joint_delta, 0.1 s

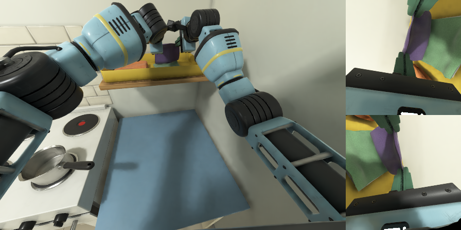R joints 102 -5 -20 48 21 -62 -83, 786 -59 1315, 87 31 -38, 38 7 92, 3. L joints 122 1 -84 46 45 -59 -32, 774 38 1313, 92 0 -38, -38 -6 -92, 3. Torso joints 477. Base. Head -3 40. Camera 149 -4 1407, 76 -4 -64, -5 -100 0

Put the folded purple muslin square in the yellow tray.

R511498500492506461502499 L501496512492529477477497 B500500500
